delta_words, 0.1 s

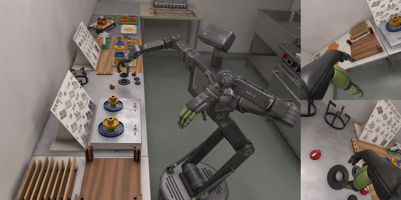R -147 976 1842, 1 100 0, -87 1 50, 53, tips 15 13 124, 24 80 125, 7 81 126, -10 40 66, -21 39 59. L 216 706 932, 0 100 0, 95 0 31, 96, tips 15 12 123, 21 -106 124, 4 -106 125, -13 -107 122, -28 -104 102. Base. Camera 1060, 3 55 83, 100 -5 0

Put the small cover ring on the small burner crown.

R left 2 down 20 away 48 tipaway 0 close 1t500500500i500500500r500500500l501500500 L right 0 tipaway 0 B500500500
